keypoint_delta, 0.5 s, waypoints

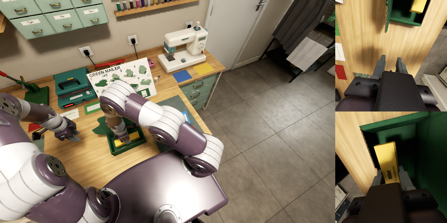R -252 786 299, 1 100 -1, -44 1 90, 43. L -478 656 261, 1 100 0, 44 -1 -90, 32. Base. Camera 868, 0 84 54, 100 0 0

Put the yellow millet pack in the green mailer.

R502561499503500493494500511 L500500500500500501499500500 B500500500
